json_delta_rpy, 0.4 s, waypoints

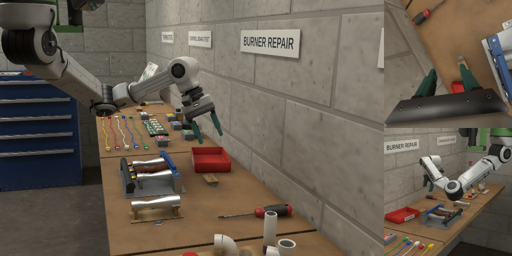R 831 3 172, 35 -22 -91, -88 26 -40, 56. Base. Camera 476 -1125 481, 25 94 -23, 97 -25 1

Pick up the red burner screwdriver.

{"arm": {"position": {"x": 39.4, "y": -87.0, "z": -26.6}, "rotation": {"roll": 13.7, "pitch": -0.1, "yaw": -26.6}}, "base": {"forward": -0.1, "left": 0.0, "turn_left": 0.0}}
